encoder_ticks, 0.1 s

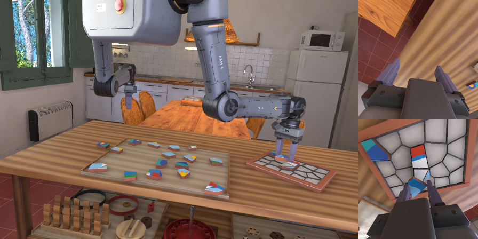R joints 11 4 19 81 2 -93 -13, 475 -403 73, 0 0 -100, -14 -99 0, 44. L joints 5 4 35 97 3 -104 -72, 389 495 133, 0 0 -100, -57 -82 0, 94. Torso joints 595. Base. Camera -558 -682 423, 75 62 -23, 65 -76 7
2175,2095,2262,2974,2074,988,1896,44,2109,2096,2441,3153,2077,864,1232,94,595,0,0,2048

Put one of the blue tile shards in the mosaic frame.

2206,2112,2297,2928,2014,998,1813,40,2109,2096,2441,3153,2077,864,1233,94,595,0,0,2048
